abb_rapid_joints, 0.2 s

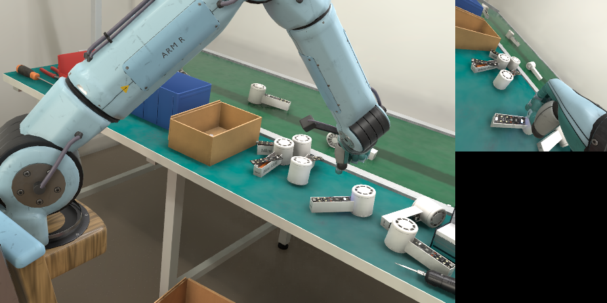R joints 29 39 1 102 -94 -39 53, 869 -249 110, 22 11 -97, 87 42 24, 0, tips 21 44 80, 17 48 124, 6 44 74, -10 40 66, -22 39 60. Torso joints 551. Camera -132 -685 628, 72 54 -43, 64 -76 11
MoveAbsJ [29.4,39.2,0.8,102.3,-94.0,-39.1,53.1], vmax, fine, tool0;
g_MoveTo 0.0;
Set_thumb [21.2,44.0,80.5];
Set_index [17.2,47.8,124.4];
Set_middle [5.8,43.9,74.0];
Set_ring [-9.9,40.4,66.0];
Set_little [-22.4,38.7,59.6];
Set_torso [550.7];

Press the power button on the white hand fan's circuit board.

MoveAbsJ [30.1,42.0,1.6,103.1,-90.1,-38.6,47.5], vmax, fine, tool0;
Set_thumb [21.8,44.6,81.0];
Set_index [16.7,47.6,125.0];
Set_middle [5.8,43.9,73.8];
Set_ring [-9.9,40.4,65.9];
Set_little [-22.4,38.8,59.9];
